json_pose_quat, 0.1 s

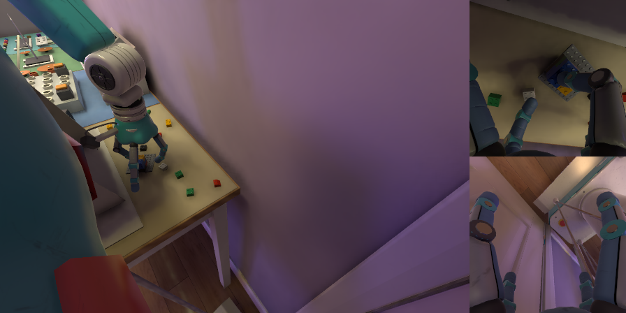R 121 -223 670, -1 0 -100, 0 100 0, 126, tips 0 -73 123, 72 0 123, 0 72 123, -72 0 123. L 204 455 841, -7 6 -100, -81 58 9, 37, tips 0 23 120, 96 0 108, 0 -27 123, -91 0 113. Base. Head 47 45. Camera 130 58 1188, 48 52 -71, 73 -68 0
{"right": {"position": [0.121, -0.223, 0.670], "rotation": [0.005, 0.001, -1.000, -0.001], "gripper": 0.126, "thumb": [0.000, -0.073, 0.123], "index": [0.072, 0.000, 0.123], "middle": [0.000, 0.072, 0.123], "ring": [-0.072, 0.000, 0.123]}, "left": {"position": [0.204, 0.455, 0.841], "rotation": [0.018, 0.455, -0.889, -0.043], "gripper": 0.037, "thumb": [0.000, 0.023, 0.120], "index": [0.096, 0.000, 0.108], "middle": [0.000, -0.027, 0.123], "ring": [-0.091, 0.000, 0.113]}, "base": [0.000, 0.000, 0.000], "head": [0.820, 0.785]}

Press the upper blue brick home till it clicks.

{"right": {"position": [0.122, -0.222, 0.671], "rotation": [0.005, 0.001, -1.000, 0.000]}, "left": {"position": [0.205, 0.455, 0.829], "rotation": [0.017, 0.455, -0.890, -0.033], "gripper": 0.044, "thumb": [0.000, 0.030, 0.125], "index": [0.096, 0.000, 0.109], "ring": [-0.094, 0.000, 0.111]}, "head": [0.818, 0.784]}
